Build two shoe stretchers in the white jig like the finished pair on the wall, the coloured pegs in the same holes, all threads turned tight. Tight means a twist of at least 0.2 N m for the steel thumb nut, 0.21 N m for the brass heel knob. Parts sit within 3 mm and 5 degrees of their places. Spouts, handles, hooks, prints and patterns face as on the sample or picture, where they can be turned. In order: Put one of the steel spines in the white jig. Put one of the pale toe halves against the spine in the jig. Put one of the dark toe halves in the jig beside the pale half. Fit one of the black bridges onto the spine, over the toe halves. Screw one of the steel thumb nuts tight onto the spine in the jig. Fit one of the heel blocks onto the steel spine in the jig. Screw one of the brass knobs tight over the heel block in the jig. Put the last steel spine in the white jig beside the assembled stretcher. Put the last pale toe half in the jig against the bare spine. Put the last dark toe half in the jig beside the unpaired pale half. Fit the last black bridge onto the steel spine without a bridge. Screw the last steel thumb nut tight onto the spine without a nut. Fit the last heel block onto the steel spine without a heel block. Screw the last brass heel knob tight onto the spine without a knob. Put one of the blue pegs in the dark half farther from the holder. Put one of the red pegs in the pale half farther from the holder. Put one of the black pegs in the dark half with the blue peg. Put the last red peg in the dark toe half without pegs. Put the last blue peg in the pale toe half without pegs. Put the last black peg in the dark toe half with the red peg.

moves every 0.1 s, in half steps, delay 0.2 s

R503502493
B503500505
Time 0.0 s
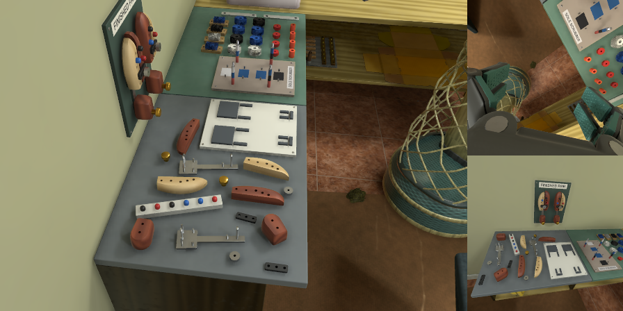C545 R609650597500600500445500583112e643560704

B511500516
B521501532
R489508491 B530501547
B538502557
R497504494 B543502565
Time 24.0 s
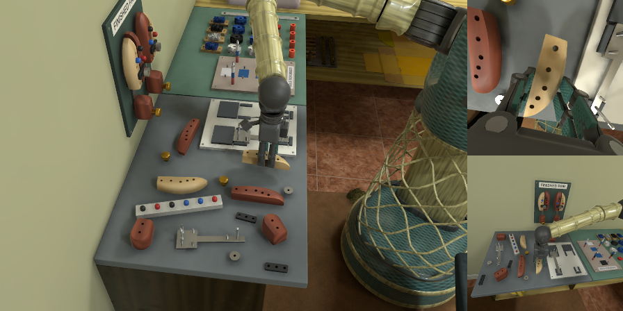C545 R532718471500600499520501598042e535631588

R482452519500438500500
R479460522500428500500
R477472524500422500500
R475486524500418502500e511518529
R475494524500416502500e510522531
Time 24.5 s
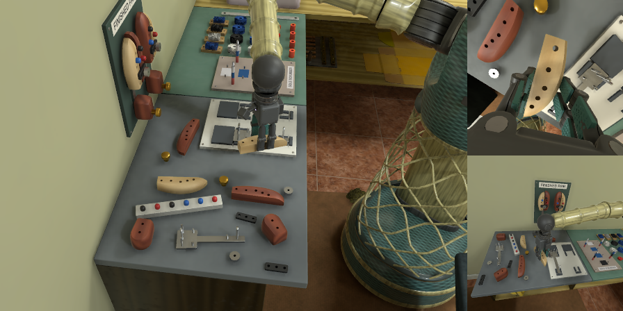C545 R526704476500600500459501591042e538631596

R477498524500416500500
R477500524500416500500
R475500524500416502500
R477500524500416502500
R477500526500414500500
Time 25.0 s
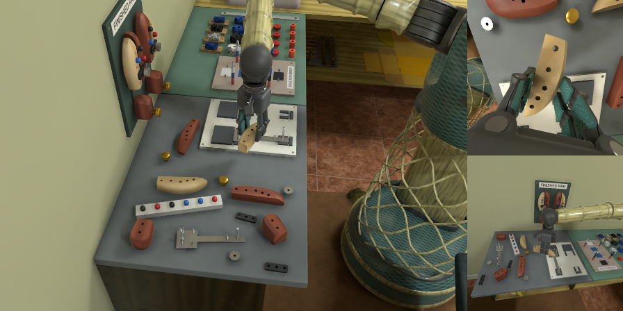C545 R519703483500600499406501535042e541635601

R475498526500414500500
R475500524500416502500e510520522
R477502524500416502500
R477506526500416500500
R477508524500420500500
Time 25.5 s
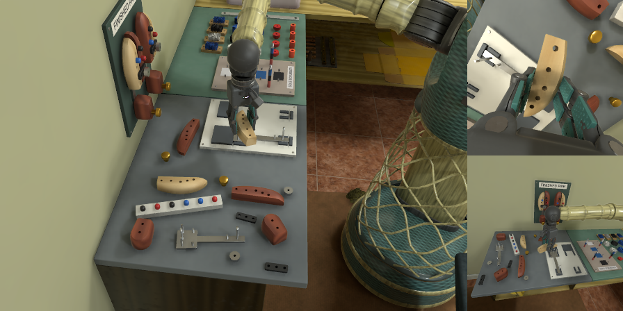C545 R511703490500600500410500457042e543638606

R478510520500426502500
R480508519500432502500
R484508517500440500500
R489510514500450500500
R492510511500462500500
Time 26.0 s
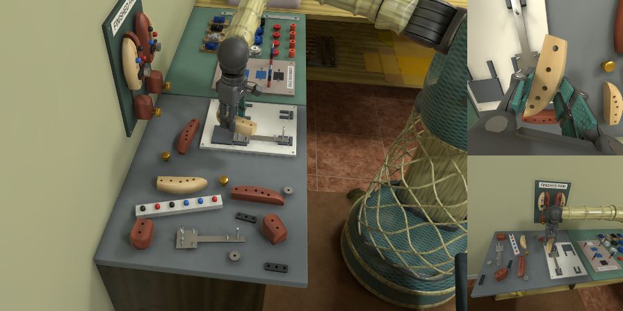C545 R505705495500600500454500411042e544640609

R492510509500470500500
R497506506500480502500
R499504504500488502500
R502500502500494500500
hold
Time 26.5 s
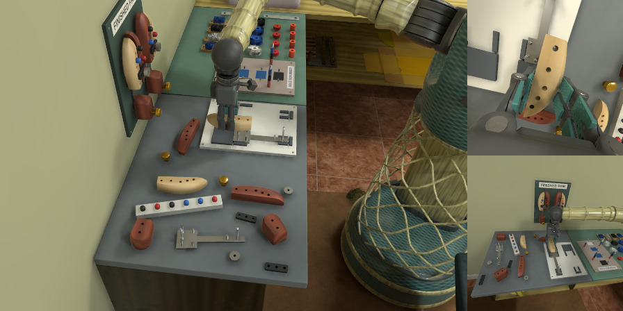C545 R502708498500600500487500401042e545641610

hold
R502500500
R502502500
R502506500500502502500
R502508500
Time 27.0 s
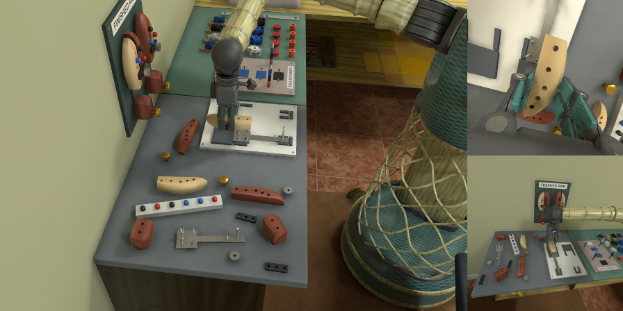C545 R502708499501600500489500401042e545641610

R502512500
R502512500
R502512500
R504512501
R504512501
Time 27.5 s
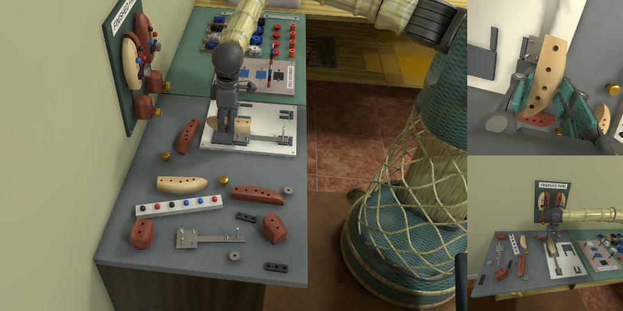C545 R502711499500600500488500401042e545641610

R504512501
R502512500
R502510498
R502506498
R502504500
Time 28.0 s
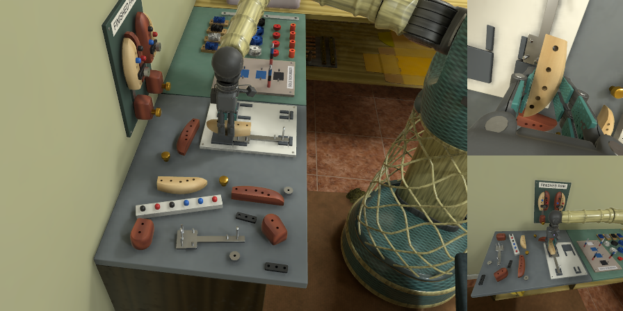C545 R502715499500600500488500401042e545642610

hold
hold
hold
R504502501
R504506501
R504516501
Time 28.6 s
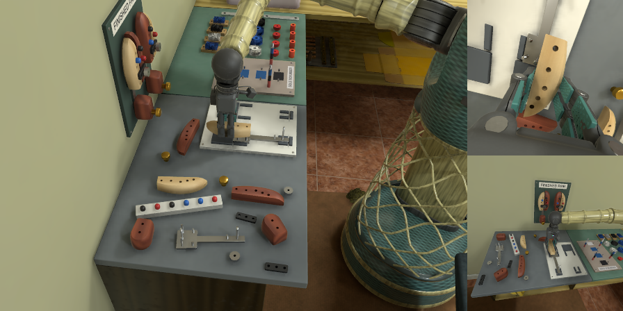C545 R502716499500600500488500401042e545642610

R502522498
R502524498
R502524500
R502518500
R502510500
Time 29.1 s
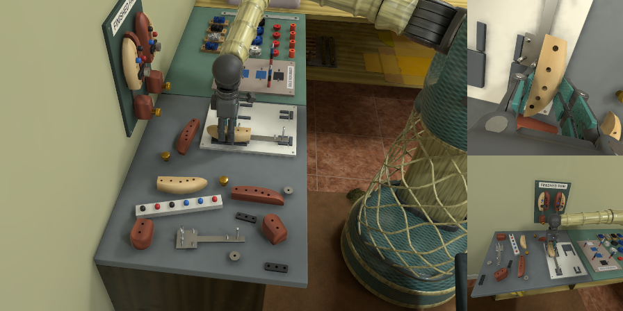C545 R502721499500600500488500401042e544642609

R502504500
R504502501500500500511
hold
hold
hold
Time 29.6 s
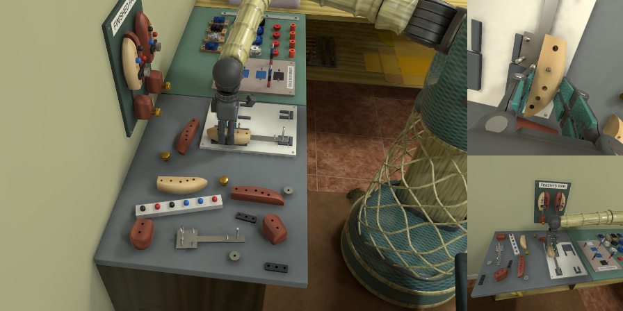C545 R502723499500600500488500401053e544642609

hold
hold
R502494498
R502488498
R502478498e504508509
R504470501
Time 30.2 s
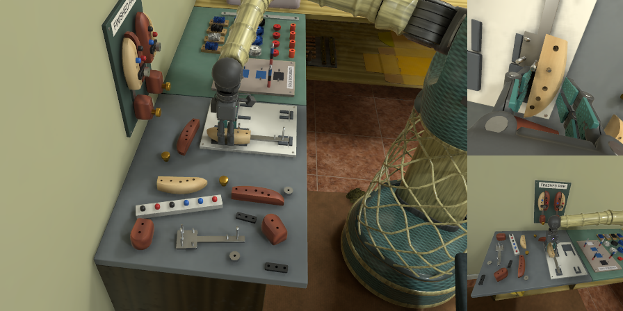C545 R502722499500600500488500401053e544642609

R504466501
R502464500
R500466500
R500466500
R500466500500506500500
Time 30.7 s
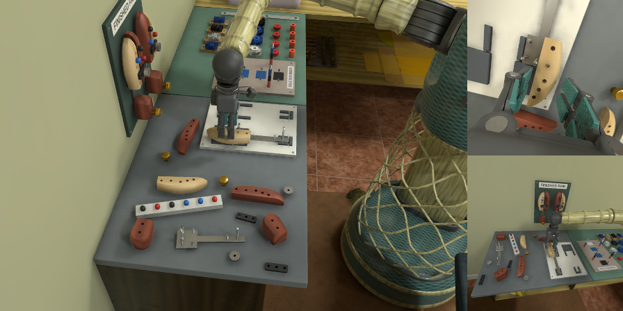C545 R502715499500600500488500401053e545642610

R496466501500512500486
R489474502500520500500
R483482505500528500500
R476490506500538500500
R473496505500546500500
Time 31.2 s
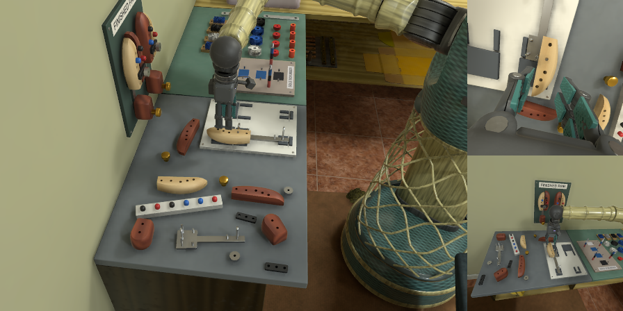C545 R500706499500600499477499403040e545641611

R466500506500554500500
R462502509500562500500
R457506510502570500500
R453510509502576500500
R451516509500578500500e494506491
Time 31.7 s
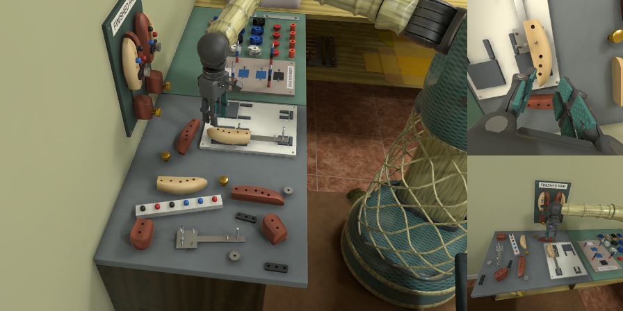C545 R490705501500600499433500426039e544639608

R453520511500576502500
R457522512502570502500
R462520509502564502500
R468520506500554500500
R475520505500544500500
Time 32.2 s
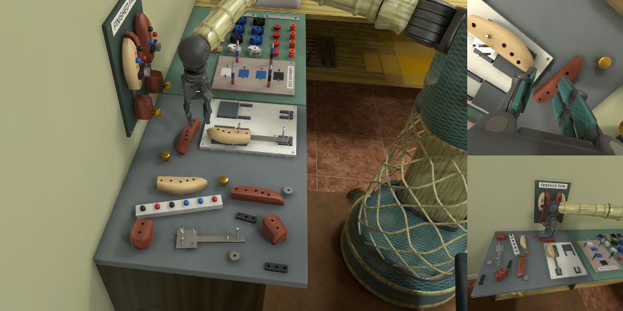C545 R476710504500600500401500487039e541639604

R481518504500536502500
R485516503500528502500
R491510502500518502500
R496504501500512500500
hold
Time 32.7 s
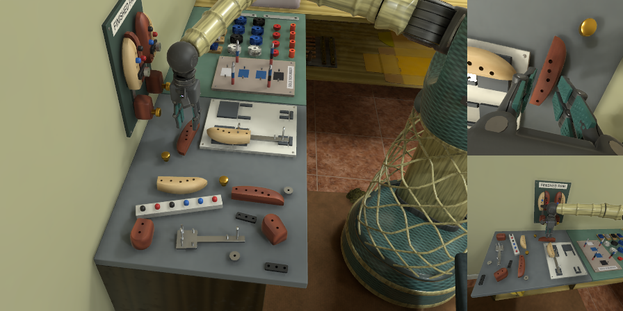C545 R470715505500600499403500523039e540638601

R502500500
hold
hold
R504502501502500502460
R504506501
R504510501500500500500
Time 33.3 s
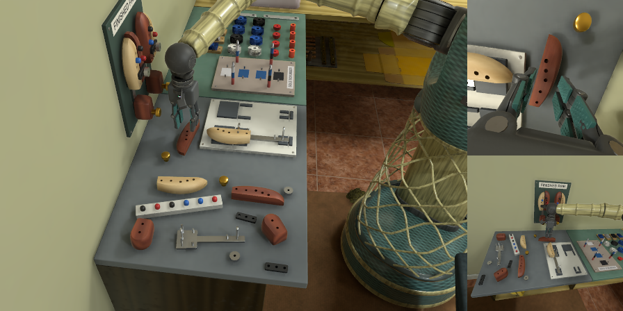C545 R469716505500600500404500527039e540638601

R504514501
R502520500
R502524500
R504522501
R504518501
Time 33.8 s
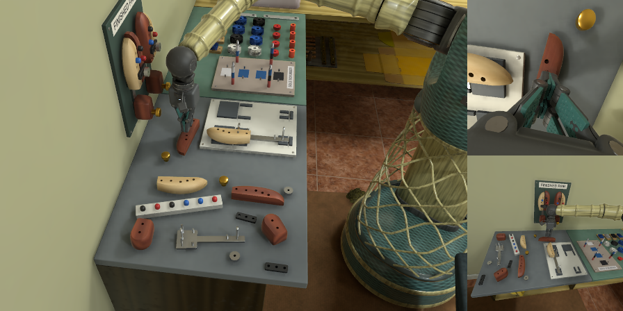C545 R469720505500600500404500527000e540639601

R502512498
R502506498
R506506499
R508506500
R511506498
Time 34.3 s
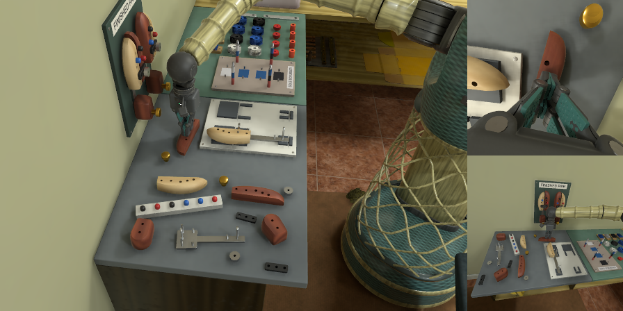C545 R469723505500600500404500527000e539639600

R513506498
R512506500
R510506500
R506502499
R504498501
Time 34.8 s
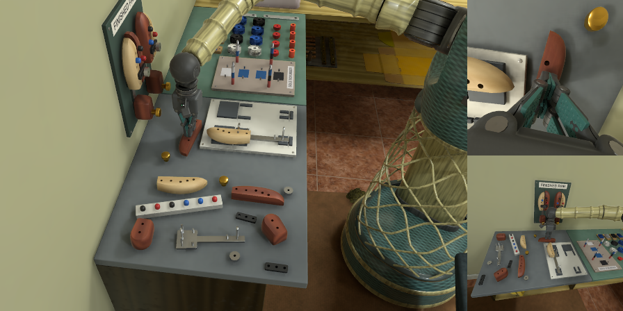C545 R472723504500600500404500526000e540639601

hold
R504496501
hold
R504498499
hold
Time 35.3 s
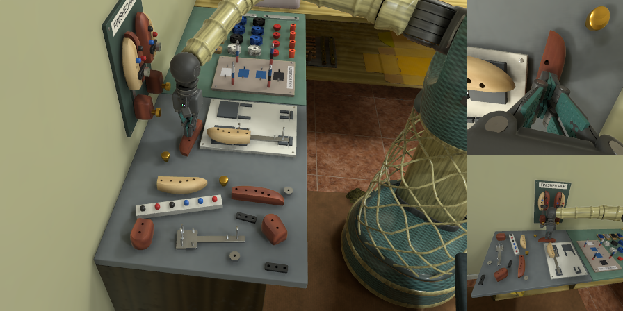C545 R472723505500600500404500527000e540639601

hold
hold
R504498499
hold
hold
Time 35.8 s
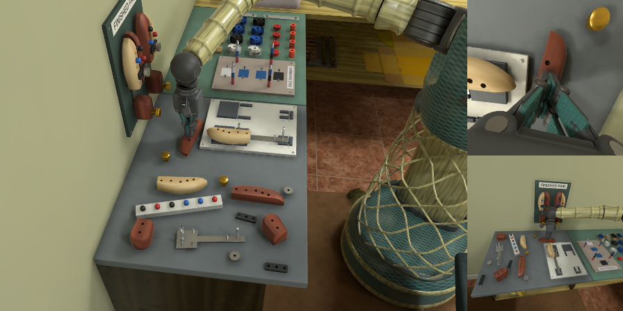C545 R472722504500600500404500527000e540639601

hold
R502496500
R502492500
R504486501
R504484501
R502484498
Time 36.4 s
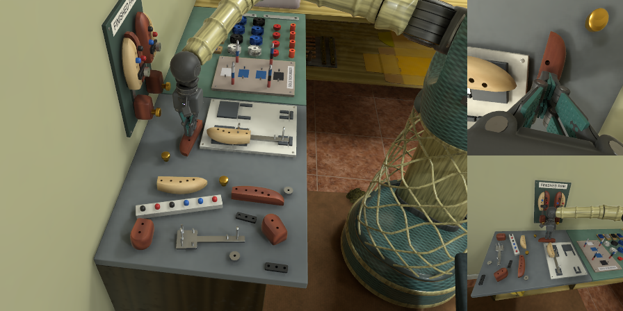C545 R472722504500600500404500527000e540639601

R502484498e501510504
R502484498e501510504
R504486501e502500502
R502484500
R500486500500500500540
